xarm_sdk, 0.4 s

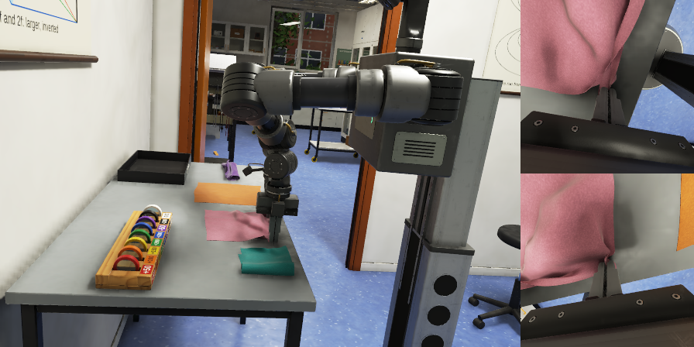R 354 -151 14, 0 0 -100, 5 -100 0, 2. L 345 36 14, 0 0 -100, -100 -5 0, 2. Base. Camera 406 1113 464, -1 -97 -25, -100 -1 9
right.set_servo_cartesian([354.4, -151.0, 13.5, 179.9, 0.2, 2.8])
right.set_gripper_position(16)
left.set_servo_cartesian([345.3, 36.0, 14.1, -180.0, 0.0, -87.2])
left.set_gripper_position(12)
base.move(0.0, 0.0, 0.0)

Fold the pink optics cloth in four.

right.set_servo_cartesian([354.3, -153.3, 12.3, 179.9, 0.2, 2.7])
right.set_gripper_position(132)
left.set_servo_cartesian([344.1, 36.4, 12.6, -180.0, 0.4, -87.2])
left.set_gripper_position(128)
